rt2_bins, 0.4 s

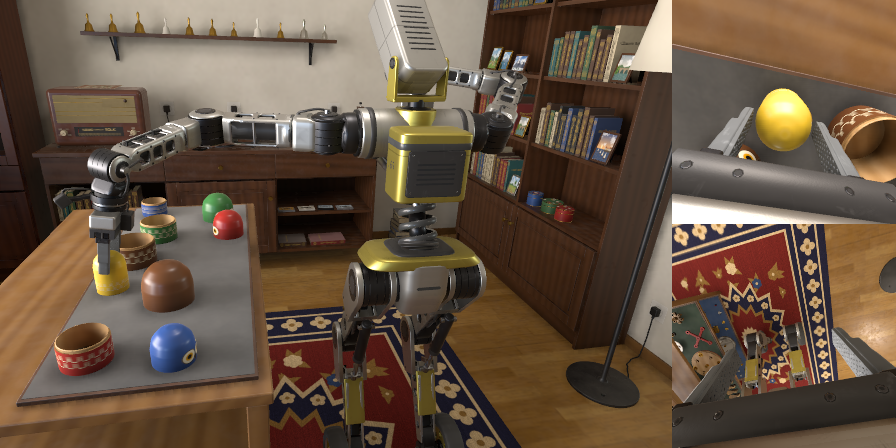R 383 -128 250, 0 0 -100, 0 -100 0, 110. L -110 716 80, 0 14 -99, 100 0 0, 71. Camera -1054 415 519, 91 -19 -36, -19 -98 3

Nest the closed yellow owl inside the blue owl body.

0 128 128 128 128 128 128 0 128 128 128 128 127 127 134
